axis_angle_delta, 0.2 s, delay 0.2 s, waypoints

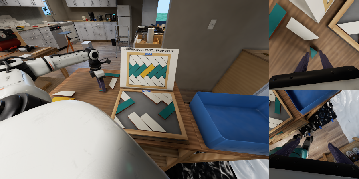R 300 -223 308, 0 0 -100, 0 -100 0, 128. L 315 597 42, 0 0 -100, -9 -100 0, 44. Base. Head 46 42. Camera 128 60 493, 52 53 -67, 72 -70 0

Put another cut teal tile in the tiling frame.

right position: 0.0 0.0 0.0
left position: 0.1 -0.1 -0.2
base: 0.0 0.0 0.0
head: -0.3 0.0
